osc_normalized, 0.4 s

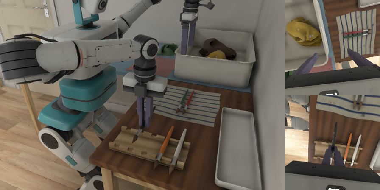R 397 -226 72, 0 0 -100, 100 -3 0, 12. L 445 250 188, 0 0 -100, -7 -100 0, 128. Base. Camera 594 -775 516, -30 81 -50, 94 34 -1

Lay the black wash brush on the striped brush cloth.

[0.316, 0.602, 0.010, -0.006, 0.001, -0.024, 1.00, 0.000, 0.000, 0.000, 0.000, 0.000, 0.000, -1.00, 0.000, 0.000, 0.000]
